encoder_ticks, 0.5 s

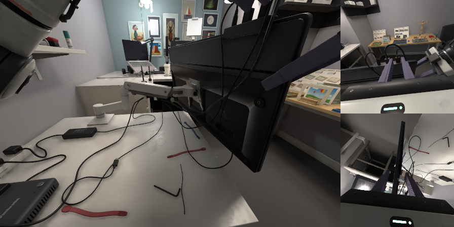R joints 5 135 39 112 125 -58 18, 451 -204 358, 72 21 -66, -42 89 -18, 56. L joints 122 14 -63 68 -74 61 6, 493 -126 510, 40 -85 -34, -90 -43 0, 29. Torso joints 130. Base. Head 7 26. Camera 162 11 400, 89 11 -44, 12 -99 0
2100,3588,2487,3325,3475,1384,2258,56,3441,2204,1336,2826,1208,2747,2116,29,130,0,0,2048,2127,2342

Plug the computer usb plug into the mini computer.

2125,3578,2497,3315,3494,1347,2246,56,3454,2263,1361,2866,1234,2788,2122,29,130,0,0,2048,2127,2342
